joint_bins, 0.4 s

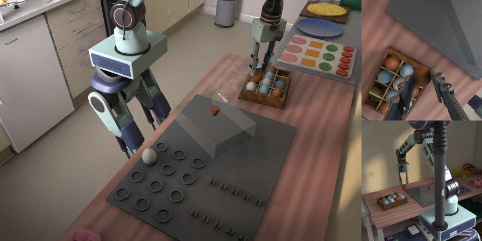R joints -13 29 -7 92 3 60 45, 545 70 157, -1 -1 -100, -64 -77 1, 38. Torso joints 374. Base. Camera 729 -857 720, -36 65 -67, 88 48 0

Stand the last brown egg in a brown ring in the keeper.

106 162 133 76 128 146 157 66 128 128 128 128
